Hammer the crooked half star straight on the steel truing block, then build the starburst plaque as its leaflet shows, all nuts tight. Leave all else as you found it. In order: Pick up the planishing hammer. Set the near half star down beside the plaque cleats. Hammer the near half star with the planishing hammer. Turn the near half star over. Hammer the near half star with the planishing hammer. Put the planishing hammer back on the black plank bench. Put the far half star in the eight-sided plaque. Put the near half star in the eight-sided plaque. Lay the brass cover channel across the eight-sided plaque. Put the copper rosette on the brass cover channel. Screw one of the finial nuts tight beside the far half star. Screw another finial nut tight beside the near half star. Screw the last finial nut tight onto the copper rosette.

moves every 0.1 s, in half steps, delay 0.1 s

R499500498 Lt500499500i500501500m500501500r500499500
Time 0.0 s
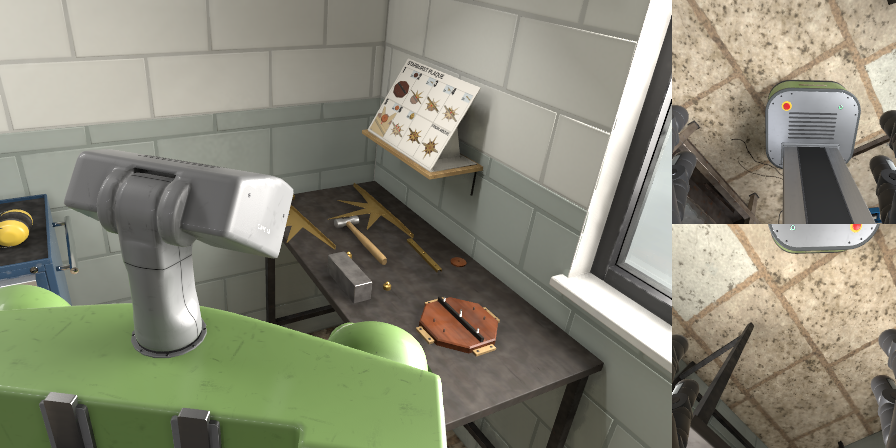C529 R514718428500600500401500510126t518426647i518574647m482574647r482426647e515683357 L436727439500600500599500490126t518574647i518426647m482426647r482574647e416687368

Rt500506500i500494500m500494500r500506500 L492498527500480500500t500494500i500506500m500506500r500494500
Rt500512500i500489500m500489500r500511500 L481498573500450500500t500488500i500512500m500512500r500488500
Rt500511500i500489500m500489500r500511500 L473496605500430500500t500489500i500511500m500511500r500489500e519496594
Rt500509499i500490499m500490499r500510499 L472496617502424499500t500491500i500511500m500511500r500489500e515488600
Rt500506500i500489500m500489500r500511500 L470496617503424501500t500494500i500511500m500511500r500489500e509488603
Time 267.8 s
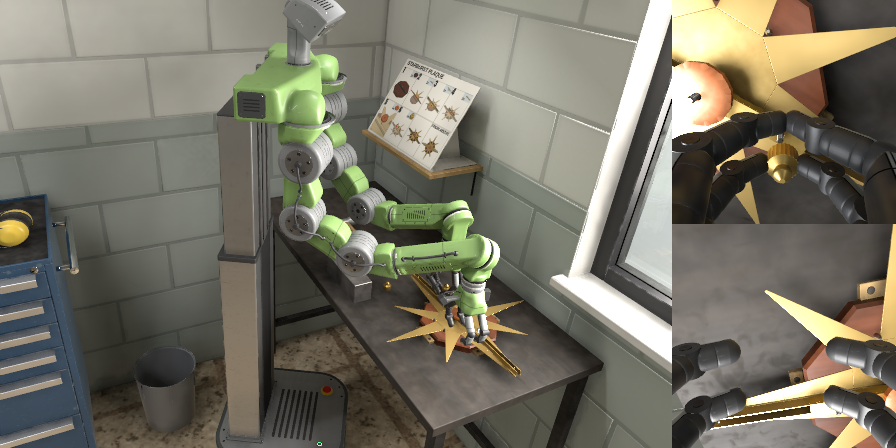C529 R594734537500600500467500594052t519466634i518534634m482535634r482466633e521687557 L590738591499600501417499555000t518507642i518495641m482482646r482516646e531692637

R497498503498500501500
Lt500496498i500505498m500517494r500484494
L499498503t500485493i500521490m500528487r500472487
Lt500482492i500525487m500532484r500468483
Lt500489495i500516491
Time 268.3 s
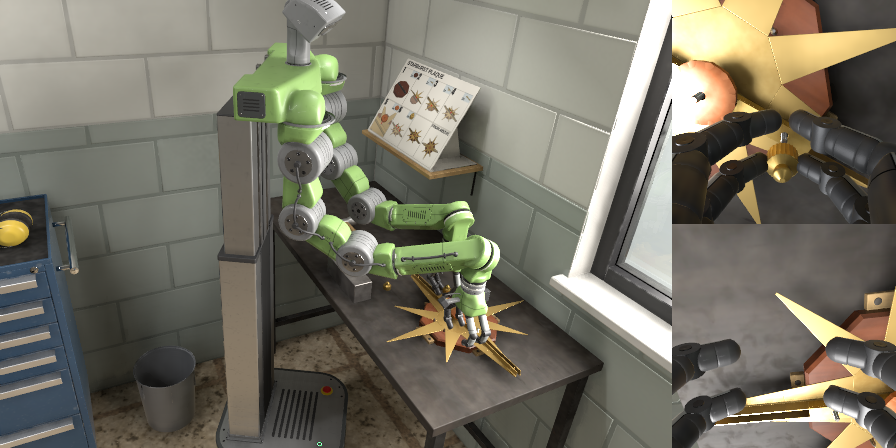C529 R593734536500600500464500593052t519466634i518534634m482535634r482466633e521687557 L591738591500600500416500555000t518507642i518494641m482482646r482516646e531692637

Lt500490495
Li500514492
Lt500496497i500507496m500524489r500476488
Lt500503501i500497501m500515495r500485495
Lt500510504i500488505m500505499r500496499
Lm500505499
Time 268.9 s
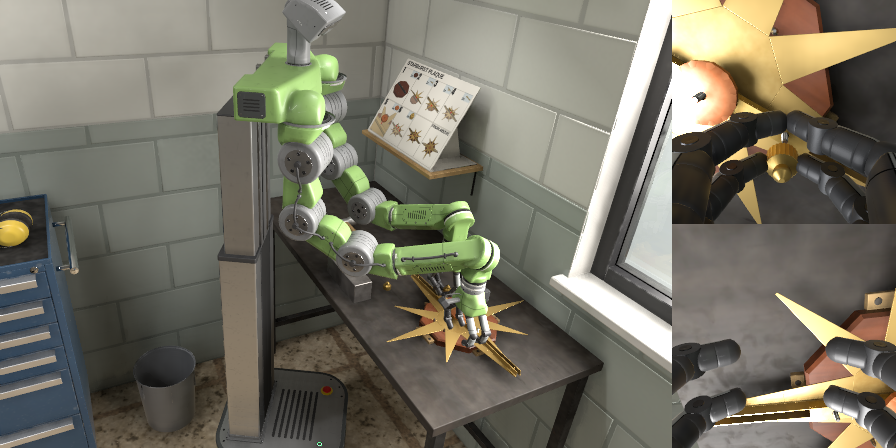C529 R593734536500600500464500593052t519466634i518534634m482535634r482466633e521687557 L591738591500600500416500555000t518509642i518494641m482482646r482517647e531692637

Lt500501500i500499500m500512495r500488495
Lt500487494i500516492m500524489r500475489
Lt500481490i500525486m500532483r500468482
Lt500486493i500519490r500468483
Lt500494497i500509496m500526488r500474487
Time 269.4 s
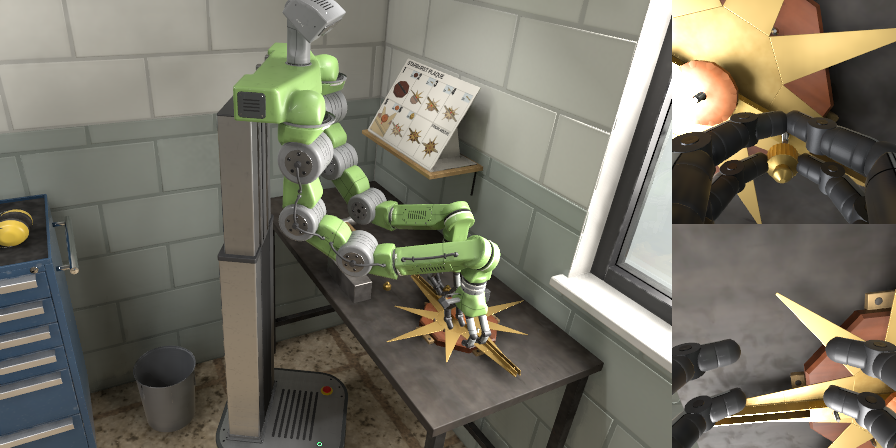C529 R593734536500600500464500593052t519466634i518534634m482535634r482466633e521687557 L591738591500600500416500555000t518506641i518496640m482482646r482516646e531692637

Lt500501501i500500501m500517494r500483494
Lt500508503i500490504m500507498r500493498
Lt500509504i500488505m500504499r500496499
Lt500505502i500492503m500506498r500494498
Lt500492497i500510496m500519493r500481492
Lt500482492i500524488m500530486r500470485
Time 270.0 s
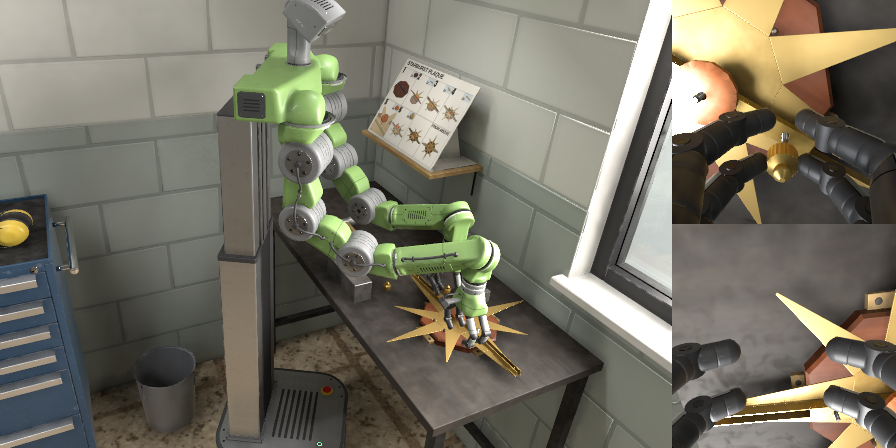C529 R593734536500600500464500593052t519466634i518534634m482535634r482466633e521687557 L591738591500600500416500555014t518515645i518486645m482481647r482517647e531692637

Lt500483492i500524487m500532484r500468483
Lt500491496i500513493m500529486r500471486
Lt500498499i500503499m500520492r500480492
Lt500505502i500494503m500510497r500490497
Lt500509503i500488504m500504499r500496499
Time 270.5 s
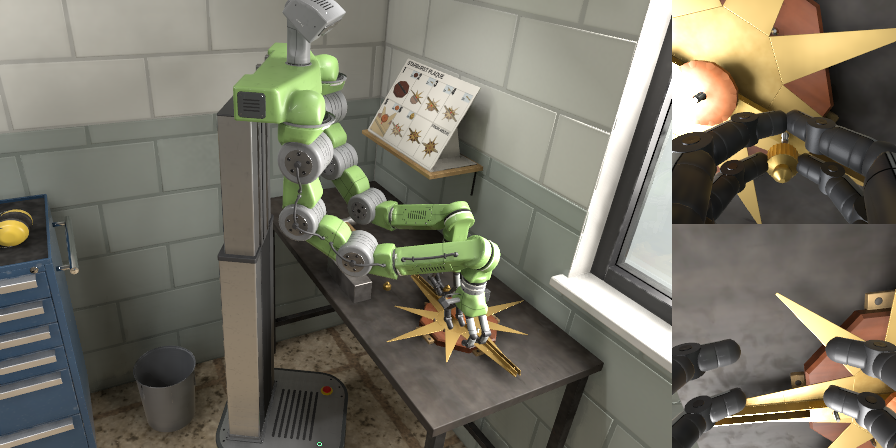C529 R593734536500600500464500593052t519466634i518534634m482535634r482466633e521687557 L591738591500600500416500555000t518507643i518495642m482482646r482517646e531692637

Li500490503r500495498
Lt500498499i500503499m500514495r500486495
Lt500486494i500519491m500526488r500474488
Lt500481491i500525487m500532483r500468483
Lt500487494i500518490
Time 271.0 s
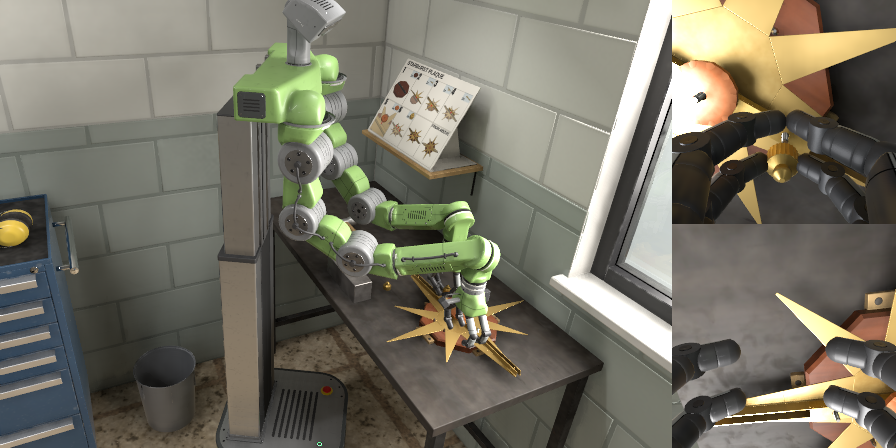C529 R593734536500600500464500593052t519466634i518534634m482535634r482466633e521687557 L591738591500600500416500555000t518507642i518495641m482482646r482516646e531692637

Lt500494497i500509496m500525489r500475488
Lt500501500i500499500m500516494r500484493
Lt500508503i500490504m500505498r500494498
Lt500508503i500489504m500504499r500496499
Lt500504502i500494503m500507498r500492498
Lt500492496i500511495m500520492r500480491
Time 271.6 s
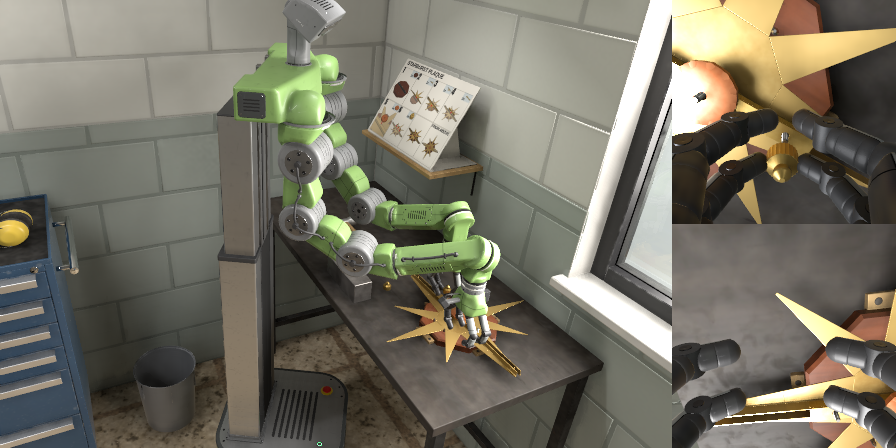C529 R593734536500600500464500593052t519466634i518534634m482535634r482466633e521687557 L591738591500600500416500555011t518514645i518487645m482481647r482517647e531692637

Lt500483491i500524487m500531485r500469484
Lt500484492i500523487m500532483r500468483
Lt500491496i500514493m500530485r500471485
Lt500498499i500504498m500521491r500480491
Lt500505502i500495503m500511497r500489497
Lt500509504i500488505m500504499r500496499
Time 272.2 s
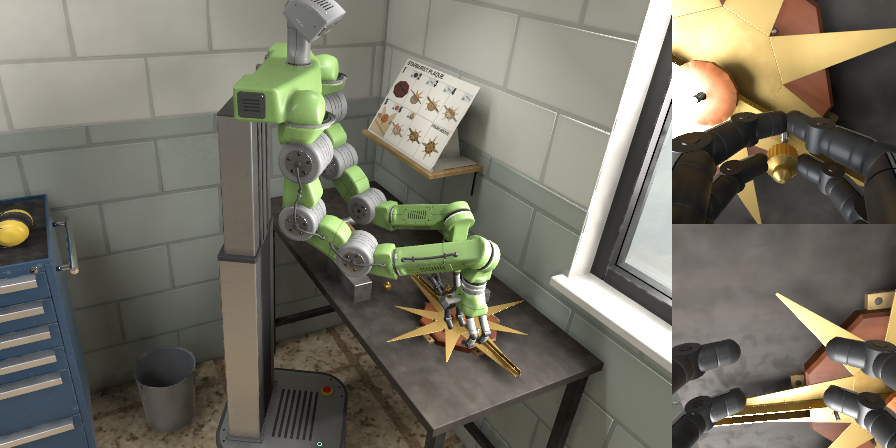C529 R593734536500600500464500593052t519466634i518534634m482535634r482466633e521687557 L591738591500600500416500555000t518507642i518495641m482482646r482516646e531692637

Lt500507503
Lt500498499i500502499m500514495r500486495
Lt500486494i500519491m500526489r500474488
Lt500482491i500526486m500532483r500468483
Li500518490
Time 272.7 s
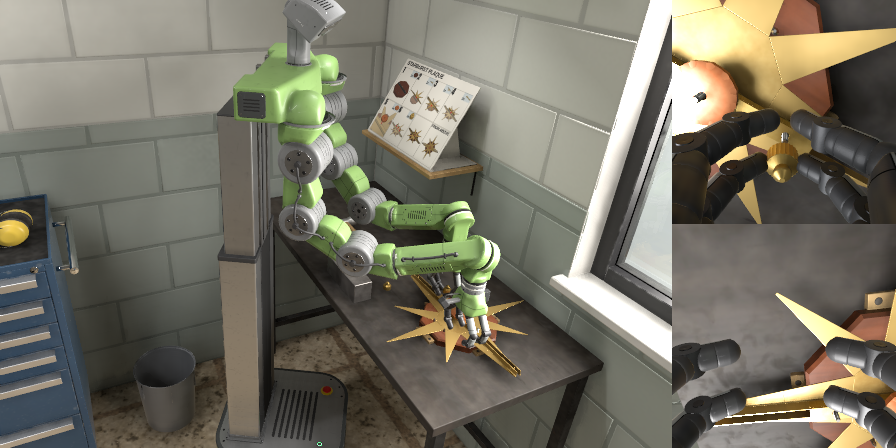C529 R593734536500600500464500593052t519466634i518534634m482535634r482466633e521687557 L591738591500600500416500555000t518508643i518493642m482482646r482517647e531692637

Lt500493497i500510495m500526488r500474487
Lt500501500i500501500m500516494r500483493
Lt500507503i500491504m500506498r500493498
Lt500508503i500488504m500504499r500496499
Lt500505502i500492503m500506498r500494498
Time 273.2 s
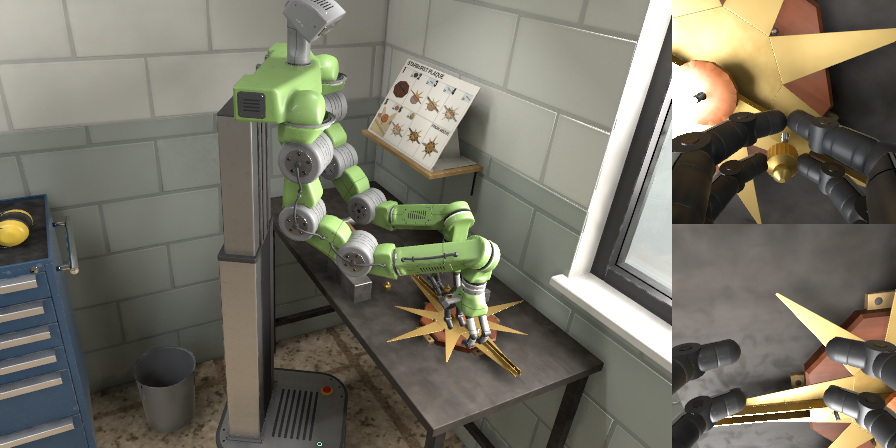C529 R593734536500600500464500593052t519466634i518534634m482535634r482466633e521687557 L591738591500600500416500555004t518511644i518491643m482481646r482517647e531692637

Lt500493497i500509496m500519493r500481492
Lt500483492i500523488m500530486r500470485
Lt500483492i500524487m500532484r500468483
Lt500490495i500515492r500469484
Lt500497498i500505497m500522490r500478490
Lt500504501i500496502m500512496r500488496
Lt500509503i500488505m500504499r500496499
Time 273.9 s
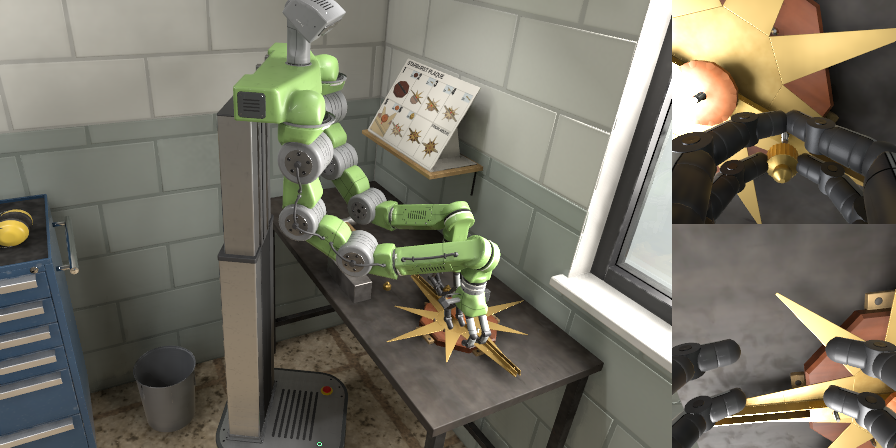C529 R593734536500600500464500593052t519466634i518534634m482535634r482466633e521687557 L591738591500600500416500555000t518506642i518496641m482482646r482516646e531692637

Li500489504
Lt500499500i500500499m500513496r500487495
Lt500487495i500517492m500525489r500475489
Lt500482491i500526486m500532483r500468482
Lt500487493i500519490r500468483
